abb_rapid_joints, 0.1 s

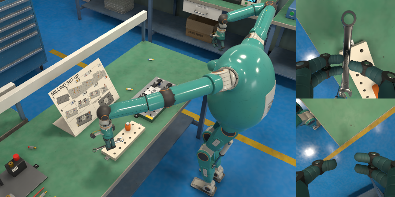R joints 44 111 -45 132 101 -71 72, 284 -392 152, 1 1 -100, 82 -57 1, 30, tips 0 -24 130, 12 23 131, -12 23 130. L joints 68 83 -86 25 -61 82 -72, 362 754 123, 1 0 -100, 89 -45 1, 7, tips 0 13 130, 12 -11 130, -12 -11 131. Torso joints 488. Base. Camera -355 1451 1311, 42 -62 -66, -82 -57 1
T_ROB_R: MoveAbsJ [44.0,111.5,-45.3,131.8,101.0,-70.7,72.4], vmax, fine, tool0;
T_ROB_R: g_MoveTo 29.9;
T_ROB_R: Set_thumb [0.0,-24.0,129.6];
T_ROB_R: Set_index [11.5,22.9,130.8];
T_ROB_R: Set_middle [-11.5,23.0,130.5];
T_ROB_L: MoveAbsJ [67.6,83.2,-86.2,25.2,-61.0,82.1,-72.1], vmax, fine, tool0;
T_ROB_L: g_MoveTo 7.4;
T_ROB_L: Set_thumb [0.0,13.4,129.8];
T_ROB_L: Set_index [11.5,-11.1,130.4];
T_ROB_L: Set_middle [-11.5,-11.2,130.6];
Set_torso [488.3];
Set_base [0.0,0.0,0.0];

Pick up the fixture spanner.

T_ROB_R: MoveAbsJ [44.0,111.5,-45.3,131.8,101.1,-70.7,72.4], vmax, fine, tool0;
T_ROB_R: g_MoveTo 29.7;
T_ROB_R: Set_thumb [0.0,-24.1,129.6];
T_ROB_R: Set_index [11.5,22.6,130.8];
T_ROB_R: Set_middle [-11.5,22.9,130.7];
T_ROB_L: MoveAbsJ [67.7,83.4,-86.2,25.6,-61.0,82.0,-71.9], vmax, fine, tool0;
T_ROB_L: g_MoveTo 0.0;
T_ROB_L: Set_thumb [0.0,9.8,128.0];
T_ROB_L: Set_index [11.5,-8.0,128.9];
T_ROB_L: Set_middle [-11.5,-8.1,129.1];
Set_base [0.0,-32.2,-0.1];
